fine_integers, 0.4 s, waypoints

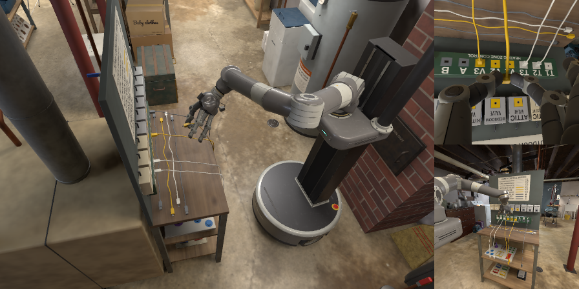R 703 -173 1013, 70 9 -71, -5 100 7, 8, tips 0 -17 175, 30 94 177, 0 14 177, -30 94 177. Base. Camera 893 680 1919, -23 -59 -77, -95 32 3
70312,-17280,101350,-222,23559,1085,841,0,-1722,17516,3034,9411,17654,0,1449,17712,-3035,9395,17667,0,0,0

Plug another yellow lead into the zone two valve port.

80393,-18349,97206,912,23466,500,0,0,177,16716,3034,9385,17677,0,-1451,16212,-3034,9361,17691,10,0,0
